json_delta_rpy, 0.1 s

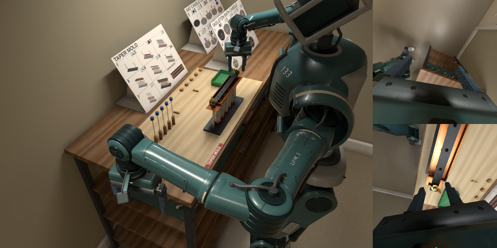R 297 -357 1045, 1 0 -100, 97 26 1, 50. L 451 449 1108, 0 0 -100, 100 -8 0, 110. Base. Camera 202 854 1742, 21 -73 -65, -97 -23 -5

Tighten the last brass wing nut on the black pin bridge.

{"right": {"position": {"x": 0.3, "y": 0.1, "z": -1.8}}}
